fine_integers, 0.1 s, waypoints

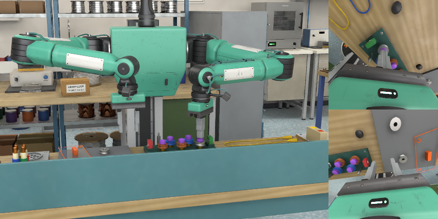R 556 -125 106, 0 0 -100, 6 -100 0, 43. L 540 130 67, 1 0 -100, 77 -64 1, 0. Base. Camera 1965 -223 500, -96 15 -23, 16 99 0
55616,-12471,10571,-31369,-891,8,4307,53989,12986,6745,28450,13247,97,0,0,0,0

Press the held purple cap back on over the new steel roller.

55757,-12458,10519,-31388,-901,60,4307,53965,12997,5088,28450,13237,130,0,-2,-7,-7
